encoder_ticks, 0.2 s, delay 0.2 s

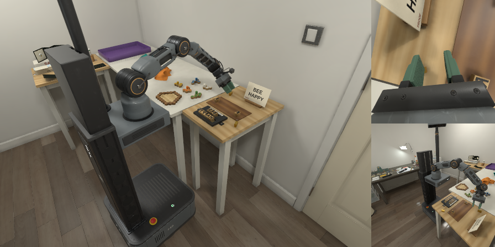R joints -3 66 63 -54 55 -67, 674 -97 66, 17 -66 -73, -97 -25 0, 40. Torso joints 513. Base. Camera -316 -840 702, 51 63 -59, 75 -66 -5
2019,2801,2770,1430,2671,1287,40,513,0,0,2048

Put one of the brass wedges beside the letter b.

2008,2899,2592,1461,2707,1205,40,513,0,0,2048
